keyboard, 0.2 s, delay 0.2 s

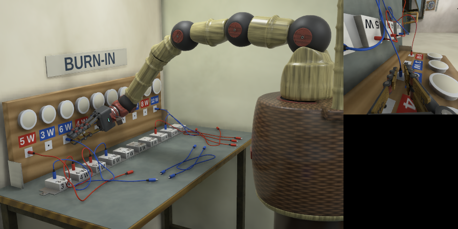R -387 416 1489, -69 34 -64, -16 -93 -33, 20. Base. Camera 1309, -1 22 98, 100 3 0

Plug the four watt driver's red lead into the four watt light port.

> d32 r27 s4 e3 l6 z6
